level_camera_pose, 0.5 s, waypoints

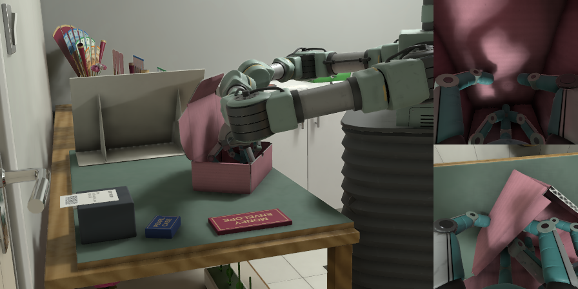R 54 395 1491, -17 97 -19, -30 -23 -92, 23, tips 0 -36 134, 12 5 136, -9 4 134. L 33 413 1427, -5 99 15, -98 -3 -18, 73, tips 0 30 133, 26 -15 132, -63 -36 148. Base. Camera 439, -1 23 97, 100 4 0
R514599623483597481470477408023t500500500i500500500m500500500 L508603607495599515402497482073t500500500i500500500m500500500 B500500500

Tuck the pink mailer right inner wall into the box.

R513599623483597481470476408011t500520492i477488479m520489481 L508603607495599515402497482084i500500501m485492494
